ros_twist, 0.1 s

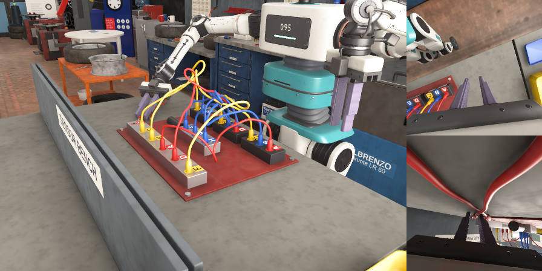R 561 -304 896, 70 57 -44, -63 78 0, 24. L 330 389 1049, 0 0 -100, 24 97 0, 30. Base. Camera 1006 834 1342, -49 -77 -41, -84 54 1

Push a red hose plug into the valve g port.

right_twist: {linear: {x: 0.000, y: 0.000, z: 0.000}, angular: {x: 0.00, y: 0.00, z: 0.00}}
right_gripper: {position: 0.000}
left_twist: {linear: {x: 0.000, y: 0.000, z: 0.000}, angular: {x: 0.00, y: 0.00, z: 0.00}}
left_gripper: {position: 0.030}
cmd_vel: {linear: {x: 0.000, y: 0.000}, angular: {z: 0.00}}
